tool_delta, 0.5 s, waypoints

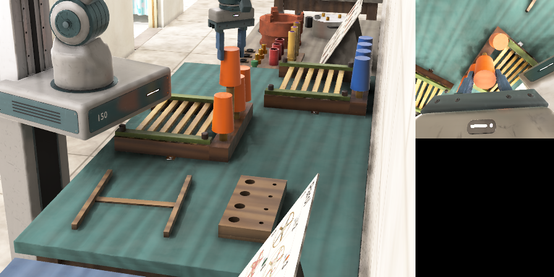R 60 511 1745, 0 100 0, -90 0 -44, 48. Base. Camera 1542, 0 40 92, 100 0 0

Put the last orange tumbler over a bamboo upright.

R501501552500500500494 B500500500
